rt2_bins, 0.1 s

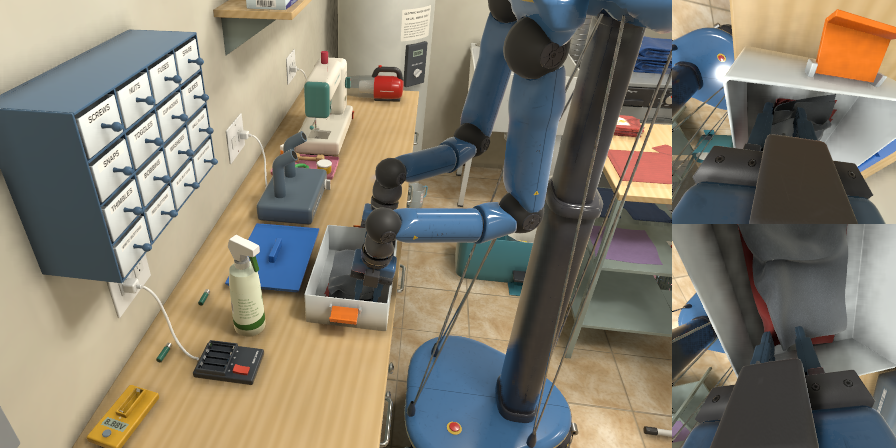R 368 123 48, 13 12 -98, 99 2 14, 32. L 366 297 46, 14 -13 -98, 99 1 14, 32. Base. Camera 273 1251 884, 14 -82 -55, -99 -17 0

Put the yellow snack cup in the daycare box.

0 128 126 145 128 128 128 167 128 128 139 128 128 128 169 128 128 128
